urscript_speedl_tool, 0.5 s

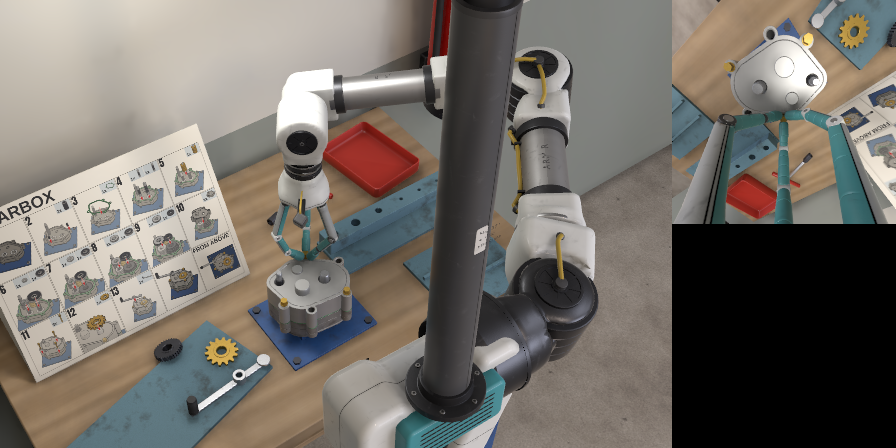R -43 1222 1053, 0 100 1, -85 0 53, 6, tips 0 -10 199, 7 4 200, -8 4 199. Base. Camera 1342, 1 74 68, 100 -1 0

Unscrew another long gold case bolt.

speedl(in_tool([-0.001, 0.002, 0.000, 0.00, 0.00, 2.03]), a=5)
rq_move(237)
set_thumb([0.000, -0.018, 0.004])
set_index([0.019, 0.018, 0.007])
set_middle([-0.022, 0.009, 0.006])
set_base([0.000, 0.000, 0.000])
